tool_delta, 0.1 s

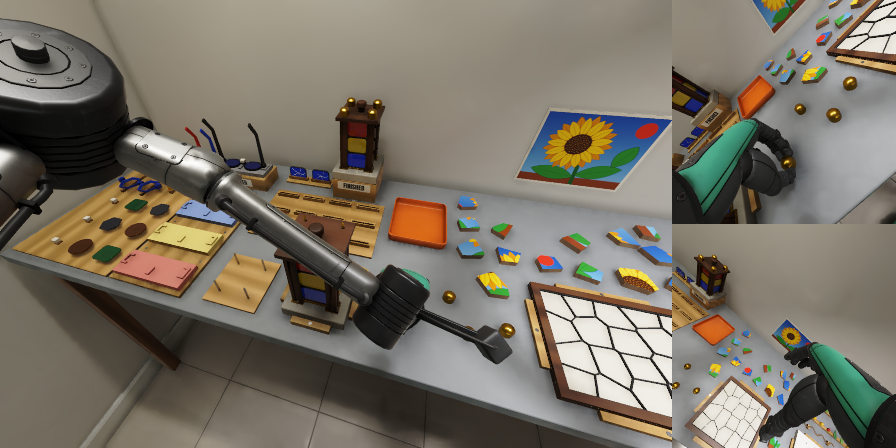R 410 44 188, 0 100 1, 16 -1 99, 96, tips 15 -12 123, 21 106 124, 4 106 125, -13 107 122, -28 104 102. L 108 437 228, 0 100 0, -45 0 -89, 14, tips 15 -31 124, 23 -60 125, 7 -61 125, -10 -40 61, -21 -40 55. Base. Head 9 33. Camera 462, -2 68 73, 100 3 0

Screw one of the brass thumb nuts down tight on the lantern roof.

R500499500 L499499476500500496486t501489497i499506498m500505498r500500498l500500498 B500500500
